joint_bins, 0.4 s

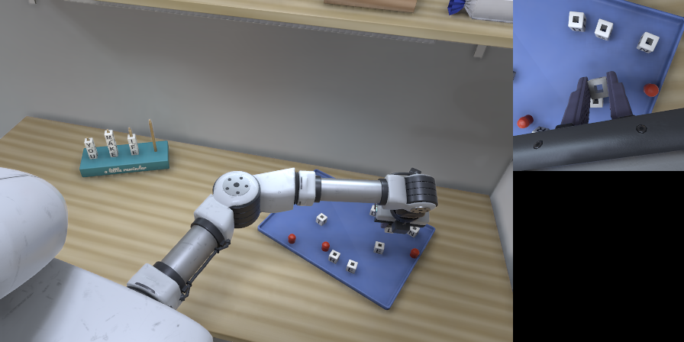R joints 4 95 92 67 109 88 -85, 832 -372 80, 40 9 -91, 22 -97 0, 21. Torso joints 566. Base. Camera 91 -289 867, 69 26 -68, 36 -93 2

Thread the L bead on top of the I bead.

77 131 119 176 126 134 125 0 132 128 128 128
